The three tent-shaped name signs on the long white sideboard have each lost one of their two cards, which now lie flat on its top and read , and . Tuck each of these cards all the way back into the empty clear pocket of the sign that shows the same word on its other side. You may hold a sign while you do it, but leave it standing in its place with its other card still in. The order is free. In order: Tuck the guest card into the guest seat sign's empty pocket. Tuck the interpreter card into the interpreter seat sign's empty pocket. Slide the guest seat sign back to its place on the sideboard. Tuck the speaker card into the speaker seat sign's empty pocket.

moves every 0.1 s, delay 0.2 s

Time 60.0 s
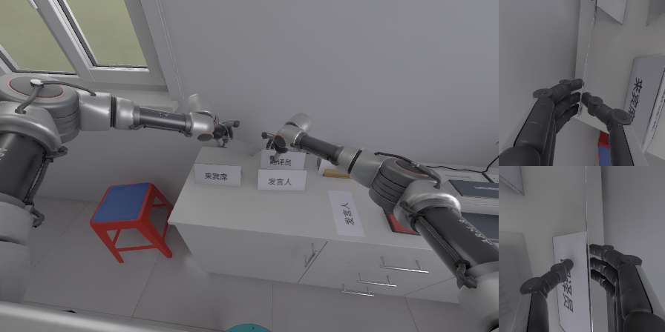C546 R523644410472587540509461592022t500478644i523518646m500518647r477517647e581582313 L471624411522585548493550414000t500507644i523494646m500493646r477494646e401545326

L497510505499503493500
L497510505499504492500
L497511505499504491500
L498511505499503491500
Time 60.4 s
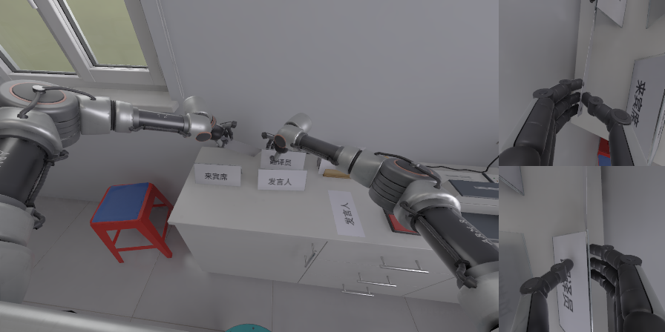C546 R523644410472587540509461592022t500478644i523518646m500518647r477517647e581582313 L471627412530584546493550414000t500507644i523494646m500493646r477494646e399548326

L498511505499503492500
L498511505499503492500e499510500
L498511504499503492500
L498510504499503493500
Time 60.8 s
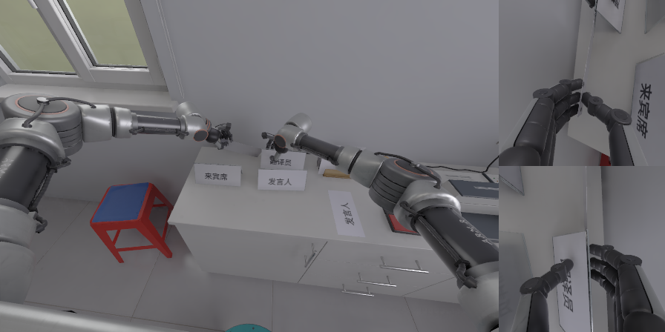C546 R523644410472587540509461592022t500478644i523518646m500518647r477517647e581582313 L470632415543580542495549413000t500507644i523494646m500493646r477494646e397554325

L498509504499503494500
L499509504499502494500
L500510504499502494500
L501510504499503494500
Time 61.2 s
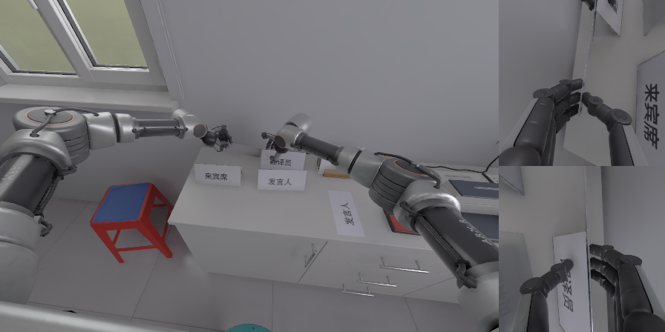C546 R523644410472587540509461592022t500478644i523518646m500518647r477517647e581582313 L469636416553575539496548413000t500507644i523494646m500493646r477494646e397560325

L503509503499502494500
L505508502499502495500
L507507502499502496500
L509506502499501496500
